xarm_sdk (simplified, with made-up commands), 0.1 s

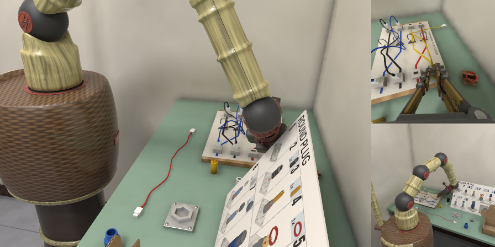R 684 -97 54, 29 64 -71, 92 -39 1, 15. Camera 467 -887 531, -4 89 -45, 100 4 0
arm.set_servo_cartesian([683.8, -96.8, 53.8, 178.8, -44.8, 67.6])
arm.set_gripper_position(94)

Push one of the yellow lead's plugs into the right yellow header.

arm.set_servo_cartesian([682.7, -96.4, 44.4, 178.6, -43.0, 67.4])
arm.set_gripper_position(0)
